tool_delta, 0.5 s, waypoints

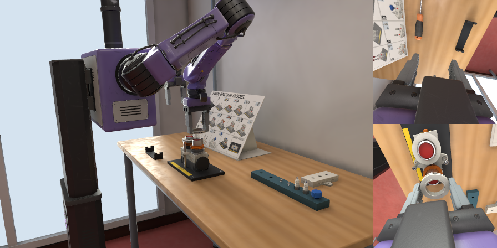R 35 248 1148, 1 100 0, 90 -1 43, 58. L -56 174 1451, 0 100 1, -91 1 -43, 66. Base. Camera 416, -1 19 98, 100 4 0

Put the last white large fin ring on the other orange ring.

R500503501501500500490 L500496502499500500500 B492500500
